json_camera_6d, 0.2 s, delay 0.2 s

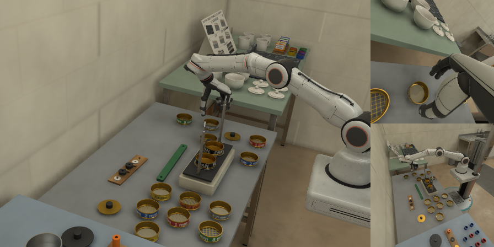R 139 -65 2031, -8 89 44, 83 -18 52, 96, tips 21 8 177, 34 125 178, 9 125 178, -14 57 94, -30 56 84. Base. Camera 1688, 9 -89 -45
{"arm": {"position": [0.139, -0.065, 2.031], "rotation": [-0.547, -0.408, 0.731, 0.834, -0.182, 0.522], "gripper": 0.096, "thumb": [0.021, 0.008, 0.177], "index": [0.034, 0.125, 0.178], "middle": [0.009, 0.125, 0.178], "ring": [-0.014, 0.057, 0.094], "little": [-0.030, 0.056, 0.084]}, "base": [0.000, 0.000, 0.000]}

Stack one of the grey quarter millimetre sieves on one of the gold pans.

{"arm": {"position": [0.133, -0.037, 2.053], "rotation": [-0.546, -0.420, 0.725, 0.833, -0.182, 0.522], "gripper": 0.096, "thumb": [0.021, 0.008, 0.177], "index": [0.034, 0.125, 0.178], "middle": [0.009, 0.125, 0.178], "ring": [-0.014, 0.057, 0.094], "little": [-0.030, 0.056, 0.084]}, "base": [0.000, 0.000, 0.000]}
